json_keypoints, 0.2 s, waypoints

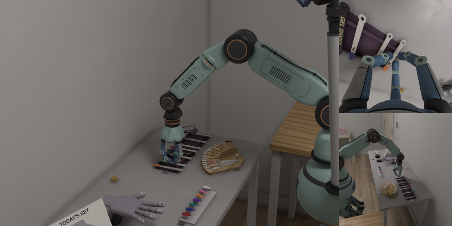R 555 66 834, -2 4 -100, -9 99 4, 13, tips 0 -15 146, 12 7 146, -12 7 146. Base. Camera -230 1511 1753, 44 -80 -40, -88 -47 -3
{"arm": {"points": [557.4, 61.4, 954.0, 556.4, 50.0, 833.4, 553.4, 82.4, 834.8], "thumb": [0.0, -14.8, 146.4], "index": [12.0, 7.1, 146.4], "middle": [-12.2, 7.2, 146.3]}, "base": [0.0, 0.0, 0.000]}

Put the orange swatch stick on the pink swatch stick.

{"arm": {"points": [569.4, 69.6, 942.6, 569.0, 59.0, 822.0, 566.5, 91.3, 823.5], "thumb": [0.0, -14.2, 146.2], "index": [11.9, 7.1, 146.4], "middle": [-12.4, 7.2, 146.3]}, "base": [-0.2, 0.2, 0.000]}
